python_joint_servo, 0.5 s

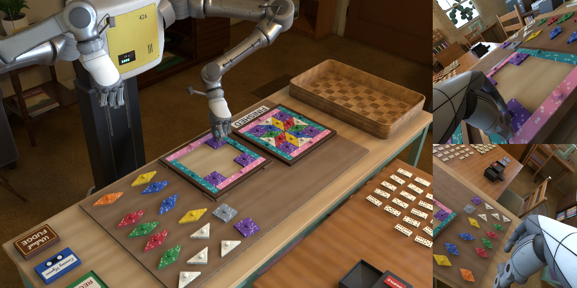R joints 66 89 -28 128 104 -102 60, 480 -348 419, -34 1 -94, 94 -2 -34, 11, tips 17 32 122, 18 70 123, 7 47 80, -10 44 71. L joints 77 53 -104 137 -164 66 -71, 430 107 35, 4 -13 -99, -95 30 -8, 0, tips 18 -40 122, 19 -63 124, 7 -47 74, -11 -45 66. Torso joints 709. Base. Camera 1459 -906 1092, -57 56 -60, 70 71 0
right.servo_j([1.147, 1.546, -0.487, 2.226, 1.807, -1.776, 1.039])
right.gripper.move(0.011)
right.move_thumb(0.017, 0.032, 0.122)
right.move_index(0.018, 0.070, 0.123)
right.move_middle(0.007, 0.047, 0.080)
right.move_ring(-0.010, 0.044, 0.071)
left.servo_j([1.349, 0.919, -1.819, 2.390, -2.855, 1.159, -1.243])
left.gripper.move(0.000)
left.move_thumb(0.018, -0.040, 0.122)
left.move_index(0.019, -0.063, 0.124)
left.move_middle(0.007, -0.047, 0.074)
left.move_ring(-0.011, -0.045, 0.066)
torso.move(0.709)
base.move(0.000, 0.000, 0.000)

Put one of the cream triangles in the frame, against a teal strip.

right.servo_j([1.035, 1.423, -0.607, 2.197, 1.485, -1.622, 1.068])
right.move_thumb(0.016, 0.031, 0.122)
right.move_index(0.017, 0.070, 0.123)
right.move_middle(0.006, 0.047, 0.081)
left.servo_j([1.428, 1.057, -1.838, 2.368, -2.762, 1.053, -1.276])
left.gripper.move(0.011)
left.move_thumb(0.017, -0.032, 0.122)
left.move_index(0.018, -0.070, 0.124)
left.move_middle(0.006, -0.047, 0.077)
left.move_ring(-0.011, -0.044, 0.070)
base.move(0.000, 0.000, -0.001)
